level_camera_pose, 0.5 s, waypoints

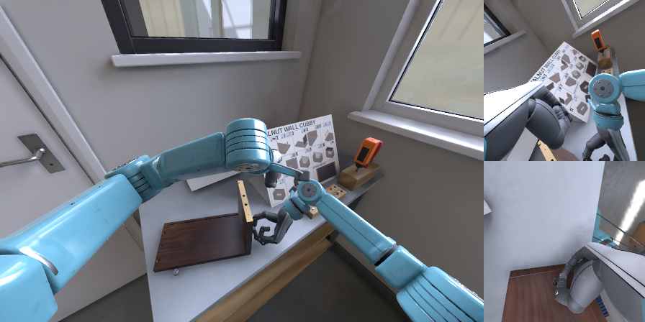R 30 481 295, -95 27 16, 11 77 -63, 3, tips 18 33 106, 19 58 108, 6 45 63. L 85 308 322, 16 99 5, -29 10 -95, 0, tips 21 -44 80, 17 -47 124, 6 -43 74. Base. Head 19 36. Camera 1306, 0 58 81, 100 0 0
R508620324405527516511577437003t500500500i500500500m500500500 L521577330516599505471510405000t500500500i500500500m500500500 B500500500 E500500

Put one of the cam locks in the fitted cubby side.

R506621325405527516511577437000t500506497i501493496 Lt501499501 E499500
